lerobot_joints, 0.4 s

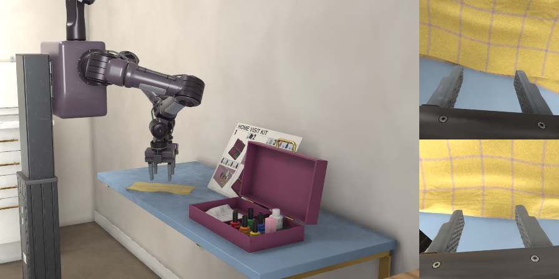R joints 75 29 -108 110 -61 -24 112, 366 -45 60, 9 12 -99, 81 -59 0, 62. L joints 91 18 -125 93 -50 6 39, 424 46 59, -10 -12 -99, -81 59 0, 62. Torso joints 812. Base. Camera -544 -2029 607, 49 85 -18, 87 -50 0
{"right_j1.pos": 75.1, "right_j2.pos": 28.8, "right_j3.pos": -108.3, "right_j4.pos": 109.5, "right_j5.pos": -61.1, "right_j6.pos": -24.4, "right_j7.pos": 112.1, "right_grip.pos": 56, "left_j1.pos": 90.8, "left_j2.pos": 17.7, "left_j3.pos": -125.1, "left_j4.pos": 93.2, "left_j5.pos": -49.5, "left_j6.pos": 5.8, "left_j7.pos": 38.8, "left_grip.pos": 56, "t1.pos": 811.8, "forward.pos": 0.0, "left.pos": 0.0, "turn_left.pos": 0.0}

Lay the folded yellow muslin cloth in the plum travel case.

{"right_j1.pos": 73.2, "right_j2.pos": 26.3, "right_j3.pos": -107.5, "right_j4.pos": 108.9, "right_j5.pos": -61.7, "right_j6.pos": -28.2, "right_j7.pos": 122.3, "right_grip.pos": 56, "left_j1.pos": 91.1, "left_j2.pos": 14.8, "left_j3.pos": -126.7, "left_j4.pos": 88.9, "left_j5.pos": -48.5, "left_j6.pos": 10.0, "left_j7.pos": 30.2, "left_grip.pos": 56, "t1.pos": 812.4, "forward.pos": 0.0, "left.pos": 0.0, "turn_left.pos": 0.0}
